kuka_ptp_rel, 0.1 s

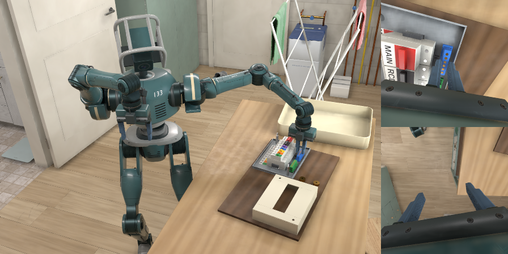R joints 136 0 -119 54 -38 99 -123, 485 -12 357, 0 0 -100, 19 98 0, 86. L joints 62 107 -77 81 100 -78 -61, 245 678 57, 1 0 -100, 57 82 1, 14. Torso joints 350. Base. Camera 1746 150 1173, -85 2 -53, 6 100 -5

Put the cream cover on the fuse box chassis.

R: PTP_REL {A1 0.66, A2 -0.37, A3 -1.58, A4 0.16, A5 1.44, A6 -0.61, A7 7.31}
R: GRIP(50.3)
L: PTP_REL {A1 0.45, A2 0.24, A3 2.74, A4 1.18, A5 -0.48, A6 -2.59, A7 0.01}
L: GRIP(0.0)
